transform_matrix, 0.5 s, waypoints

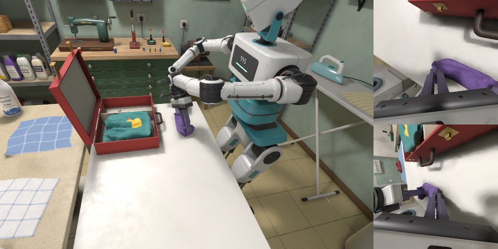R 389 -140 32, 2 83 -56, -19 -54 -82, 4. L 370 7 31, -18 47 -87, 30 -81 -50, 9. Base. Camera 618 729 681, -24 -74 -63, -96 26 7
right matrix: 0.982 -0.188 0.022 0.389 -0.122 -0.543 0.831 -0.140 -0.144 -0.819 -0.556 0.032; gripper: 0.004
left matrix: 0.935 0.303 -0.183 0.370 0.354 -0.811 0.467 0.007 -0.007 -0.501 -0.865 0.031; gripper: 0.009
base: 0.000 0.000 0.000

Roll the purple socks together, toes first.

right matrix: 0.982 -0.188 0.022 0.389 -0.122 -0.541 0.832 -0.133 -0.144 -0.820 -0.554 0.027; gripper: 0.000
left matrix: 0.935 0.303 -0.183 0.371 0.354 -0.810 0.467 0.007 -0.006 -0.502 -0.865 0.031; gripper: 0.024
